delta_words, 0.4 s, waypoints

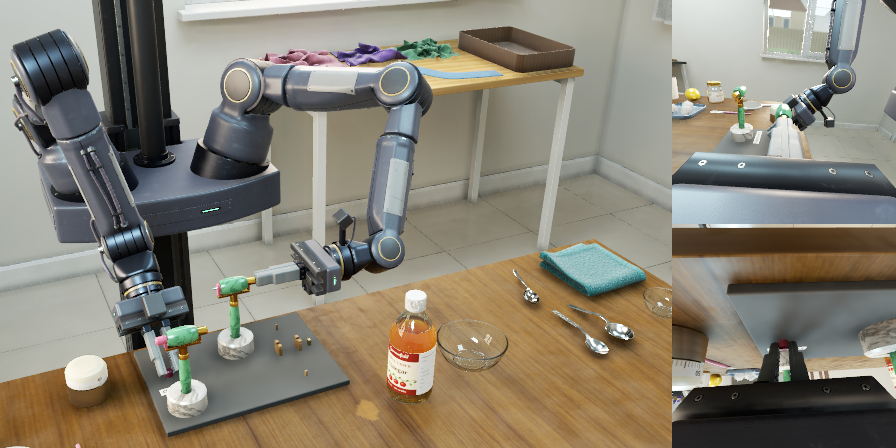R -257 768 1016, 37 70 -61, 86 0 51, 12. L -111 656 1111, -91 0 -42, -42 0 91, 0. Base. Camera 794, 1 45 89, 100 -2 0

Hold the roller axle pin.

R left 1 up 16 away 2 tipaway 1 cw 1 tipright 1 close 11 L right 0 open 1 B500500500
